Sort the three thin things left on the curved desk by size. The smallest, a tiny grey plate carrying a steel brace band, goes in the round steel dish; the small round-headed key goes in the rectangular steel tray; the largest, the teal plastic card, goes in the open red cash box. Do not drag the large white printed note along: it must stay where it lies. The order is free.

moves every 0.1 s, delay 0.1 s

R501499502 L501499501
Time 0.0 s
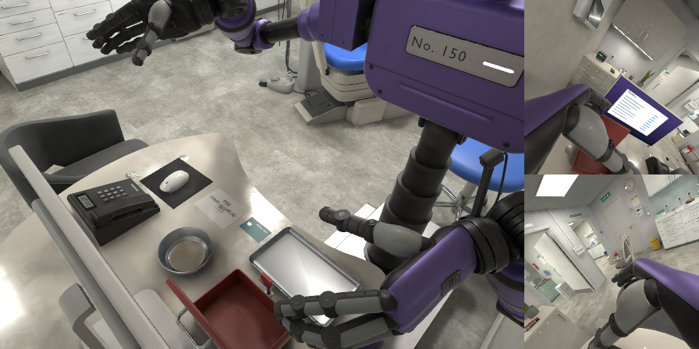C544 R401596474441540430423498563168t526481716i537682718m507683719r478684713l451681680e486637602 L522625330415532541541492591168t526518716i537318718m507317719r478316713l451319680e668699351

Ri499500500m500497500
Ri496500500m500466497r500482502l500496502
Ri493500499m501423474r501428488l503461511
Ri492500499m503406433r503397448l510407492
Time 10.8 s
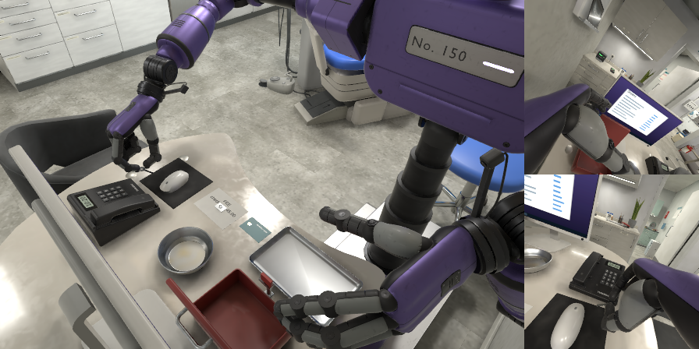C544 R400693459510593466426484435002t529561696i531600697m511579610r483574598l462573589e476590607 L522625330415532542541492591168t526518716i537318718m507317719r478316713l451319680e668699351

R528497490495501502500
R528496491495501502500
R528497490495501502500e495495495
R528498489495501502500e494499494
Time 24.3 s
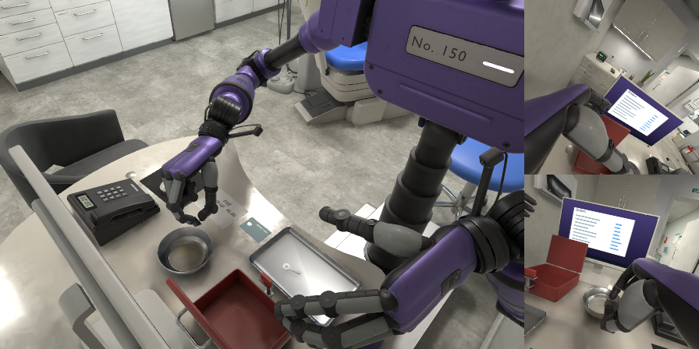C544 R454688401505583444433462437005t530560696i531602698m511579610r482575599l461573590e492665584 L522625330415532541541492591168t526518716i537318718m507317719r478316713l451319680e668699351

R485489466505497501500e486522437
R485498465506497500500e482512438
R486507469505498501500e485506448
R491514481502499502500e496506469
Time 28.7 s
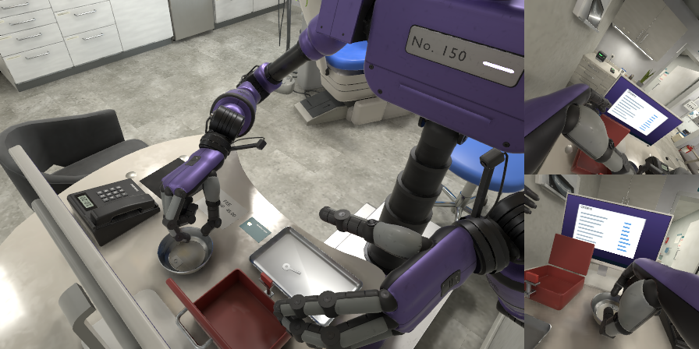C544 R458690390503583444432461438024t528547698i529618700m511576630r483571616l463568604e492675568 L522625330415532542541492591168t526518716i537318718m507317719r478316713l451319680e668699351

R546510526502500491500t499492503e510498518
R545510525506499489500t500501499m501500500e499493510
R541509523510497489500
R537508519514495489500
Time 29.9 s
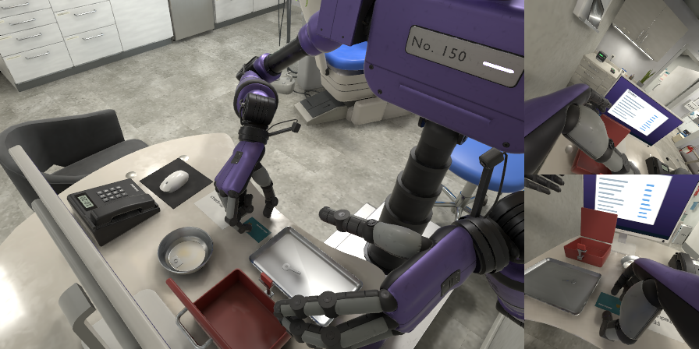C544 R497702412531590470429501429031t527542700i528621702m511576630r483570616l463568604e492668579 L522625330415532541541492591168t526518716i537318718m507317719r478316713l451319680e668699351

hold
R500501501
R499502500
R499502498
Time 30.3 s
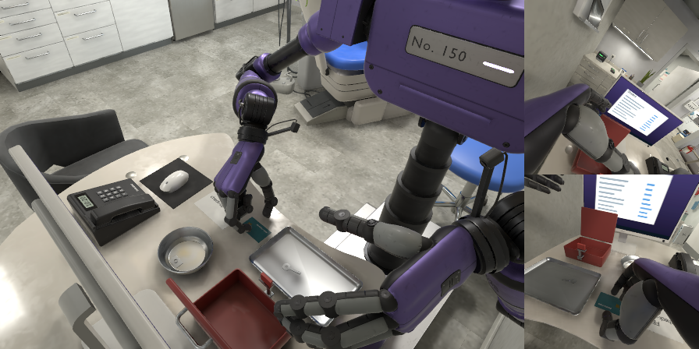C544 R497702412532590470429501429031t527542700i528621702m511576630r483570616l463568604e491668578 L522625330415532541541492591168t526518716i537318718m507317719r478316713l451319680e668699351

R499502498
R499503498
R499503499500499500500
R498502499
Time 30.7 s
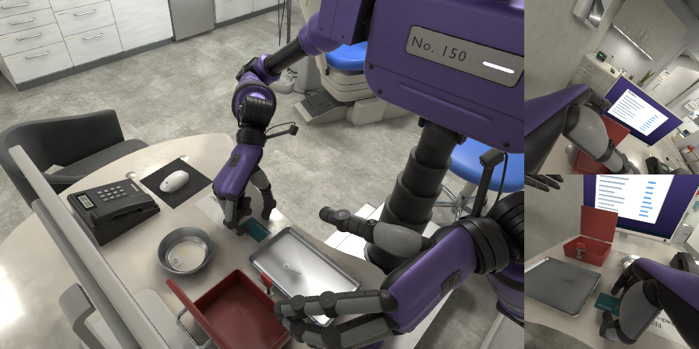C544 R496704411532590471430502429031t527542700i528621702m511576630r483571616l463568604e491669577 L522625330415532541541492591168t526518716i537318718m507317719r478316713l451319680e668699351

R498502498
R499503499
R500504500
R500504501
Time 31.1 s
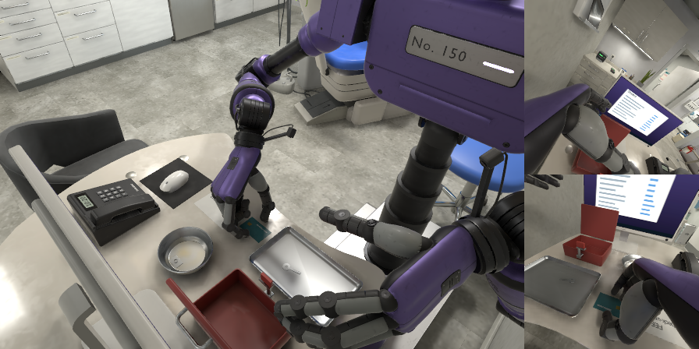C544 R495705410532590471430502428031t527542700i528621702m511576630r483571616l463568604e491669577 L522625330415532541541492591168t526518716i537318718m507317719r478316713l451319680e668699351

R501499501
hold
hold
hold
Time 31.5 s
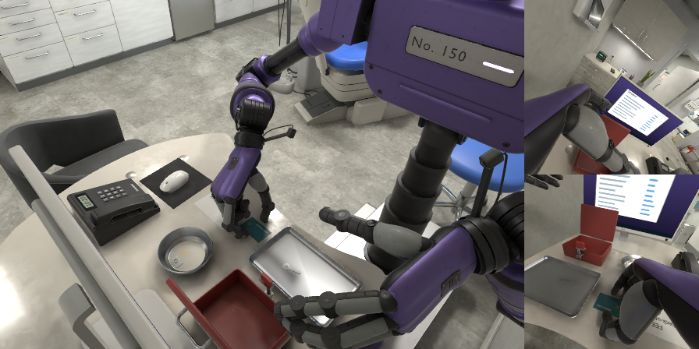C544 R495705410532590471430502428031t528542700i528621702m511576630r483571616l463568604e491669577 L522625330415532541541492591168t526518716i537318718m507317719r478316713l451319680e668699351

Ri499500500
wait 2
R501500501
R501501501t501501499i501499497
R501503501t501503498i500499500
R500505501t500504499i500497499m500500498r500500498l501500499
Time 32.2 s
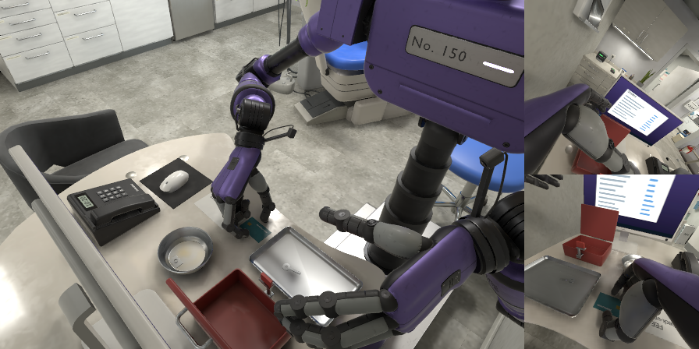C544 R495705410532590471430502428030t528543699i528620700m511576630r483571616l463568604e491669577 L522625330415532541541492591168t526518716i537318718m507317719r478316713l451319680e668699351

R500504501t500506499i501494499m500499494r500500495l501501496
Rt500507499i501494499r500500495l501501495
Ri501495499m500500494r500500495l501501496
R501503501t501508496i501493496m500500494r500500495l501501496
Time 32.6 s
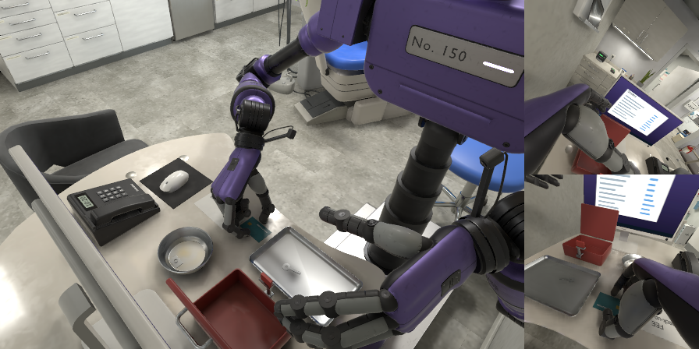C544 R495706410532590470430501428023t529547698i529616699m511576625r483570611l463569600e492669577 L522625330415532541541492591168t526518716i537318718m507317719r478316713l451319680e668699351

Rm500500494r500501495l501501496
Rm500500495r500501495l500501496
R500501501500500500500t500509497m500500495r500501495l500501496
R500496501500499501500m500500495r499501495l500501496
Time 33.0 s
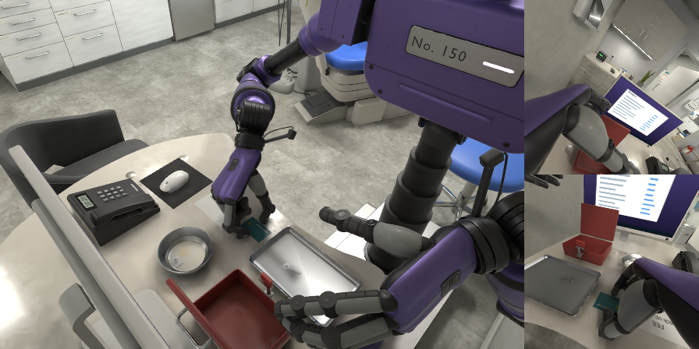C544 R495706410532590470430501428024t529546696i529617698m511576617r483571605l463571594e492670577 L522625330415532541541492591168t526518716i537318718m507317719r478316713l451319680e668699351

R501490501499498502500m500501495r499501495l500501496
R501480497497496503500
R501472493495494505500m500502497r500502497l500501498
R501468488493493508500
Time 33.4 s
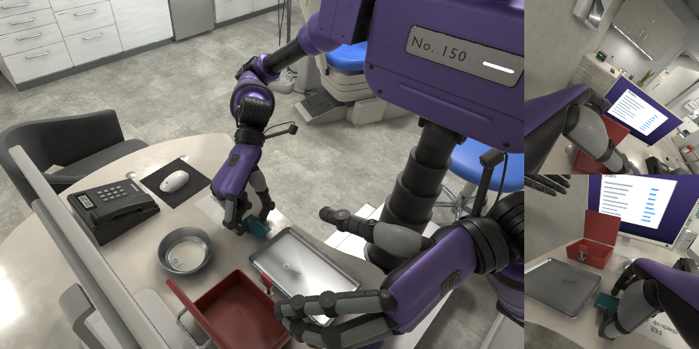C544 R495701409530590469434496425025t529546696i529617698m511577612r483572600l462572590e491668577 L522625330415532541541492591168t526518716i537318718m507317719r478316713l451319680e668699351

R501469483491492510500
R502472480489492510500m500501499r499503499
R502477478488492510500
R502481477488492511500
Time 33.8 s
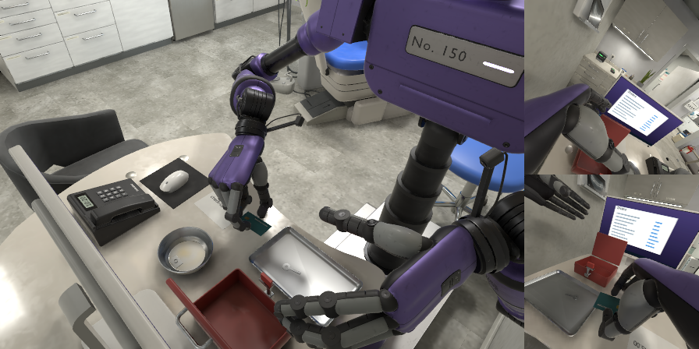C544 R495688400520590460446477419026t529546696i529617698m511579610r482574598l462573589e488667575 L522625330415532541541492591168t526518716i537318718m507317719r478316713l451319680e668699351

R501483476489491511500
R501483475490491511500
R501484474491490510500
R500484472492489510500
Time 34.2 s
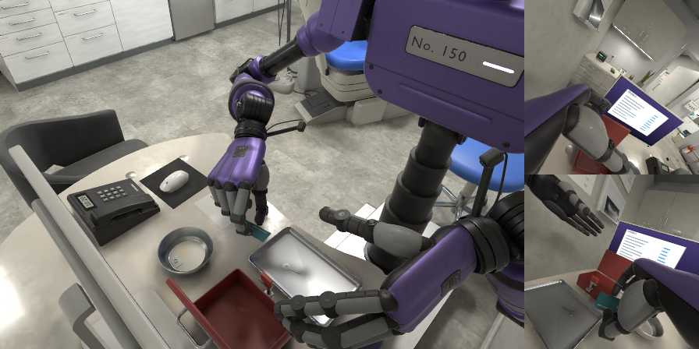C544 R495680388511587451465458417026t529546696i529617698m511579610r482575598l461573589e486667570 L522625330415532541541492591168t526518716i537318718m507317719r478316713l451319680e668699351

R500485471494488511500
R500485471495488511500
R500484471496488510500
R500484471496488510500
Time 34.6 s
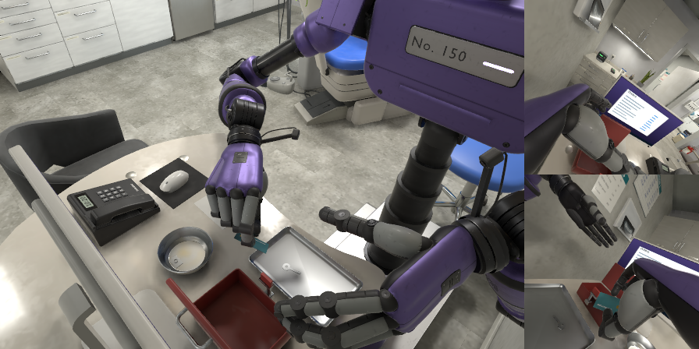C544 R494675376506586449487450415026t529546696i529617698m511579610r482575598l461573589e477663559 L522625330415532541541492591168t526518716i537318718m507317719r478316713l451319680e668699351

R500485470496488510500
R500485469498488509500e482487460
R499485468501487509500e485491452
R499487466503487508500e490495444
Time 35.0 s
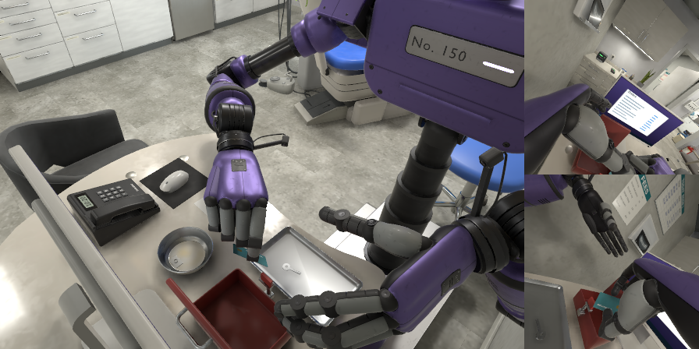C544 R494669360501586449515449415026t529546696i529617698m511579610r482575598l461573589e467655544 L522625330415532541541492591168t526518716i537318718m507317719r478316713l451319680e668699351

R499489465505487506500e494496438
R500494463506487506500e494492436
R500502462506487506500
R500514468505488505500
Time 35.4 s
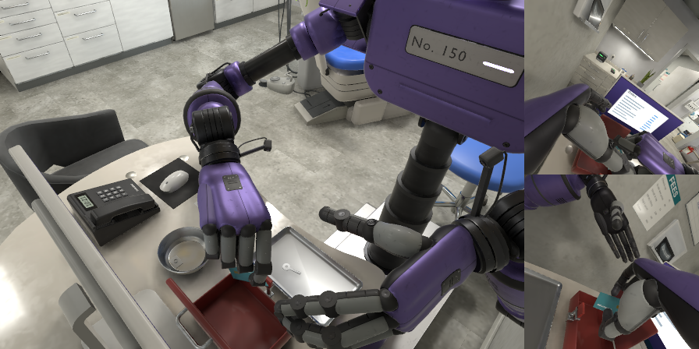C544 R493666345502591458540461417026t529546696i529617698m511579610r482575598l461573589e463650519 L522625330415532541541492591168t526518716i537318718m507317719r478316713l451319680e668699351

R500524478504489504500
R501528489501492504500
R501524496499495503500
R501515500498498502500
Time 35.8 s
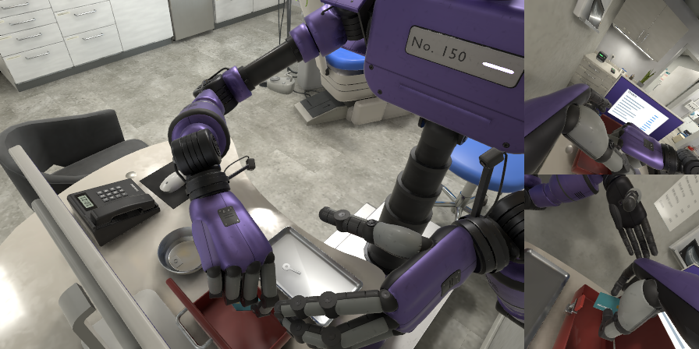C544 R493677336502594465556470423026t529546696i529617698m511579610r482575598l461573589e463647502 L522625330415532541541492591168t526518716i537318718m507317719r478316713l451319680e667699351

R500506501
hold
hold
R500508501
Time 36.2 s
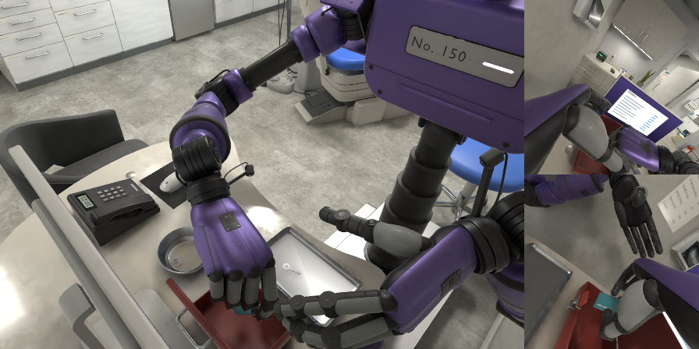C544 R493680336501593463557469424026t529546696i529617698m511579610r482575598l461573589e464649503 L522625330415532541541492591168t526518716i537318718m507317719r478316713l451319680e667699351

R499518500
R500525500
R501525501
R501523501
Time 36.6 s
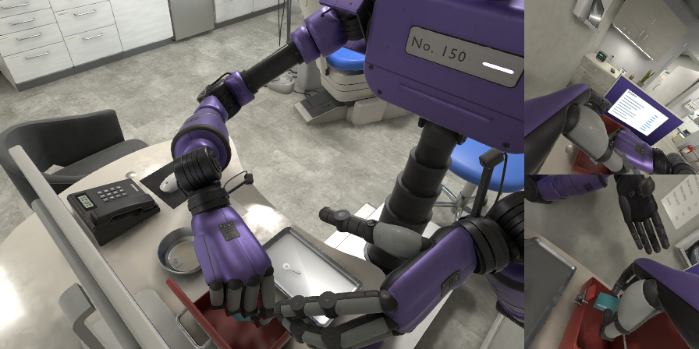C544 R493688336502593464557469424026t529546696i529617698m511579610r482575598l461573589e465652503 L522625330415532541541492591168t526518716i537318718m507317719r478316713l451319680e667699351

R500520501
R500515501
R501511501t500507498i501494498
R501505501t500502499i500498499
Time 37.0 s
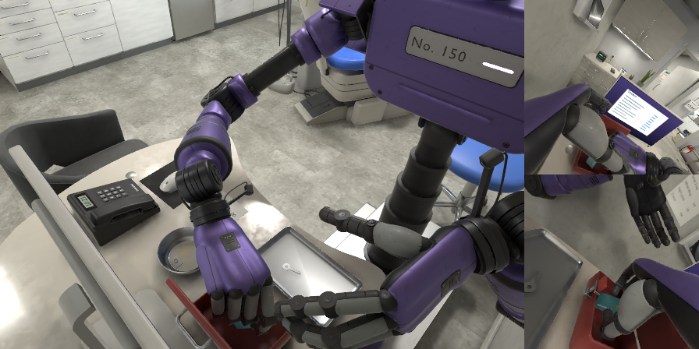C544 R493697336502593463557469424026t529546696i529617698m511579610r482575598l461573589e468656505 L522625330415532541541492591168t526518716i537318718m507317719r478316713l451319680e667699351

Rt500500499i500501500l500500501
Rt497497505i500502500l500500501
Rt497500506i499503501l501500500
Rt499495503i499504503m500499505r500499503l501499503
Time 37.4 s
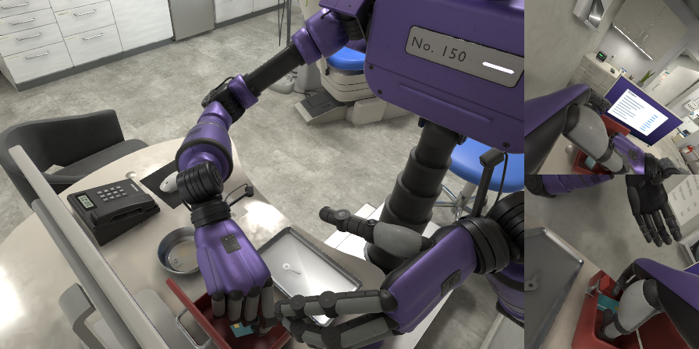C544 R493698336501593463557469424028t527544699i529618698m511579610r482575598l461573590e468656505 L522625330415532541541492591168t526518716i537318718m507317719r478316713l451319680e667699351

Rt501495500m500497512r500500506l502497508
Ri500501502m500497513r500498507l501498507
Rm500499512r501494508l502495506
Rt500501499m500500508r500496507l501497505
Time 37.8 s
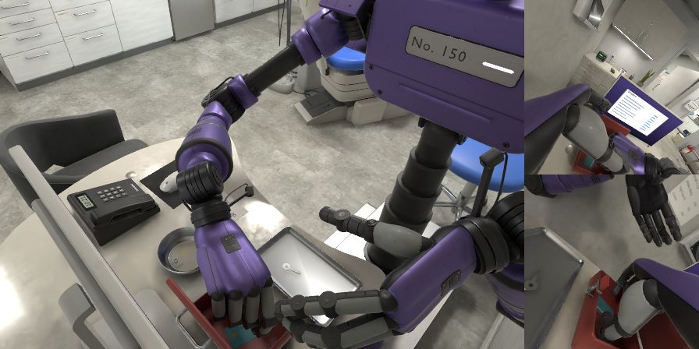C544 R493698336501593463557469424033t528540700i528622701m511576620r482574604l462570596e468656505 L522625330415532541541492591168t526518716i537318718m507317719r478316713l451319680e668699351

Rt500503499m499501506r500498508l501499506
Rl501501505
Rr500500504
Rm500500501
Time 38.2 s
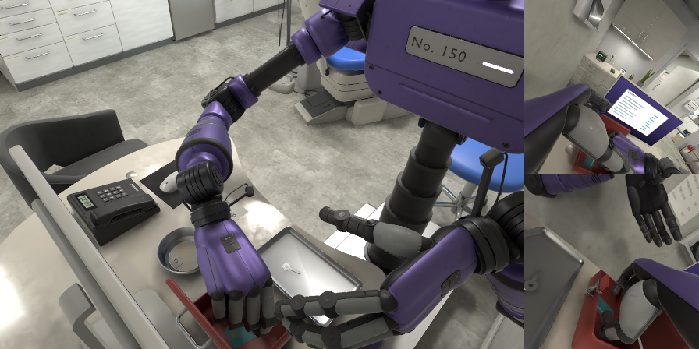C544 R493698336501593463557469424030t528542699i528621701m511576629r483570614l463568603e468656505 L522625330415532541541492591168t526518716i537318718m507317719r478316713l451319680e667699351

Rr500500501
hold
hold
hold
R501498500
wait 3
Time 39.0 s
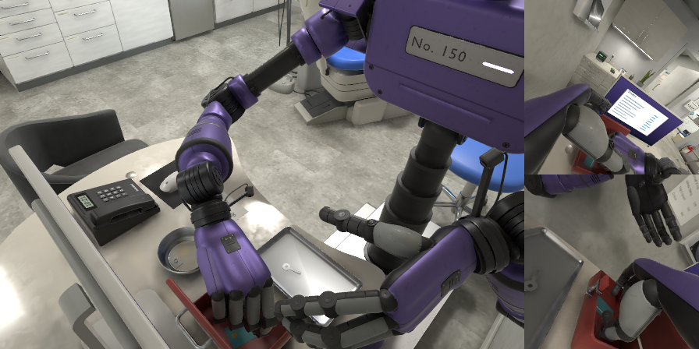C544 R493698336501593463557469424030t528543699i528621701m511576630r483570615l463568604e468656505 L522625330415532541541492591168t526518716i537318718m507317719r478316713l451319680e667699351

R501485501
R501470502
R502457504498500501500e492484493
R505454508497500501500
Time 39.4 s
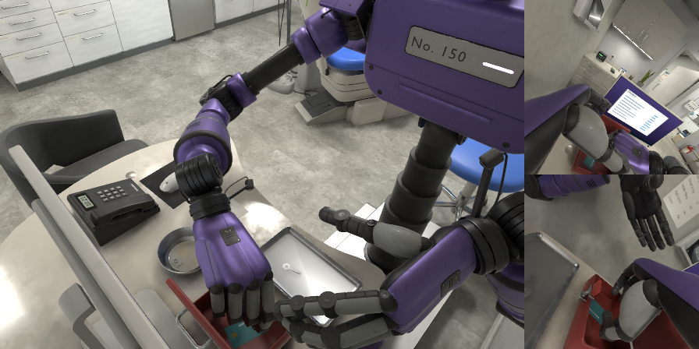C544 R493689336501593462556468424030t528543699i528621701m511576630r483570615l463568604e467654505 L522625330415532542541492591168t526518716i537318718m507317719r478316713l451319680e667699351

R509457520494501502500
R514463533491501502500t499499503i498504507
R518471543488500503500t499492515i498508516
R520477547487500503500t499480518i499513515
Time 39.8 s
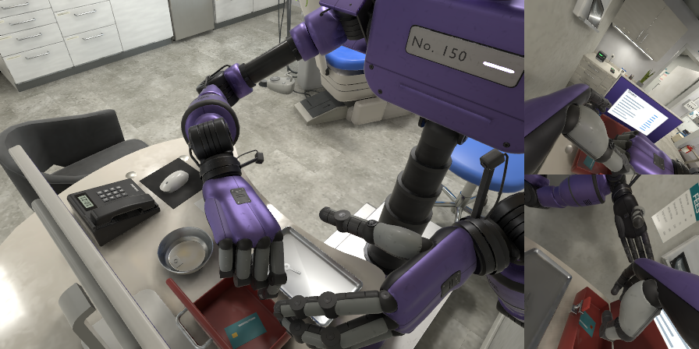C544 R496672344497589454556463426031t528542700i528623703m511576630r483570615l463568604e463650515 L522625330415532542541492591168t526518716i537318718m507317719r478316713l451319680e668699351

R521483548488500502500t502474513i500522509
R521485547489500502500t500475504i501519502
R520486544491500502500t501484500i500519501
R518489539494499501500t501491500
